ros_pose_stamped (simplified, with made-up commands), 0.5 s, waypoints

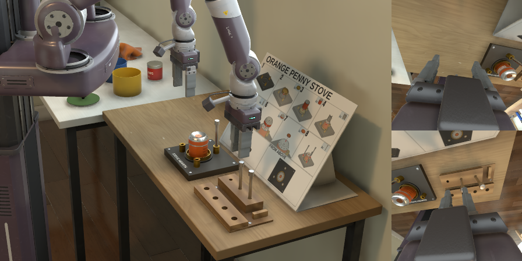R 474 -148 134, -1 0 -100, 44 -90 -1, 28. L 320 235 142, 1 0 -100, 44 -90 0, 80. Base. Camera 379 -1568 877, -1 90 -44, 100 2 1
right_pose: {position: {x: 0.4745, y: -0.1477, z: 0.1344}, orientation: {x: -0.974, y: -0.228, z: 0.004, w: 0.002}}
right_gripper: {position: 0.0278}
left_pose: {position: {x: 0.3204, y: 0.2350, z: 0.1423}, orientation: {x: 0.974, y: 0.228, z: 0.004, w: 0.001}}
left_gripper: {position: 0.0805}
base: {forward: 0.0000, left: 0.0000, turn_left: 0.000}

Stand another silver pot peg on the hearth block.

right_pose: {position: {x: 0.4782, y: -0.1630, z: 0.1067}, orientation: {x: -0.974, y: -0.228, z: 0.003, w: -0.002}}
left_pose: {position: {x: 0.3206, y: 0.2350, z: 0.1423}, orientation: {x: 0.974, y: 0.228, z: 0.004, w: 0.000}}
base: {forward: 0.0001, left: -0.0001, turn_left: 0.000}
